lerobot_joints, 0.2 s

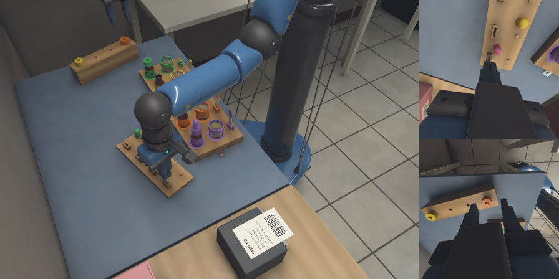R joints 4 8 100 0 -109 69, 481 -240 145, 0 0 -100, -95 -30 0, 46. L joints 23 16 78 0 -93 -88, 498 389 75, 0 0 -100, -91 -42 0, 1. Torso joints 832. Base. Camera 555 880 792, -22 -60 -77, -94 34 0
{"right_j1.pos": 3.6, "right_j2.pos": 8.3, "right_j3.pos": 100.1, "right_j4.pos": 0.2, "right_j5.pos": -108.5, "right_j6.pos": 68.8, "right_grip.pos": 49, "left_j1.pos": 22.5, "left_j2.pos": 15.6, "left_j3.pos": 77.7, "left_j4.pos": 0.1, "left_j5.pos": -93.3, "left_j6.pos": -87.9, "left_grip.pos": 1, "t1.pos": 832.5, "forward.pos": 0.0, "left.pos": 0.0, "turn_left.pos": 0.0}

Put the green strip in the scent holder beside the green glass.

{"right_j1.pos": 3.6, "right_j2.pos": 8.3, "right_j3.pos": 100.1, "right_j4.pos": 0.2, "right_j5.pos": -108.5, "right_j6.pos": 68.8, "right_grip.pos": 49, "left_j1.pos": 22.6, "left_j2.pos": 15.4, "left_j3.pos": 80.4, "left_j4.pos": 0.1, "left_j5.pos": -95.7, "left_j6.pos": -87.9, "left_grip.pos": 0, "t1.pos": 832.5, "forward.pos": 0.1, "left.pos": -0.1, "turn_left.pos": 0.0}
